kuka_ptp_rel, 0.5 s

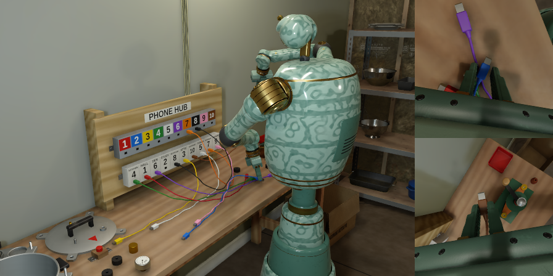R joints 126 60 -126 100 -127 92 -125, 511 -428 386, 30 -29 -91, -69 -72 0, 14. L joints 51 -9 -95 62 86 -78 -39, 307 -130 23, -17 -17 -97, -71 71 0, 25. Torso joints 449. Base. Camera -653 1362 818, 62 -72 -32, -76 -65 -2

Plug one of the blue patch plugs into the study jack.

R: GRIP(0.2)
L: PTP_REL {A1 -0.04, A2 0.27, A3 -0.07, A4 0.41, A5 -0.44, A6 0.31, A7 -0.31}
L: GRIP(0.0)
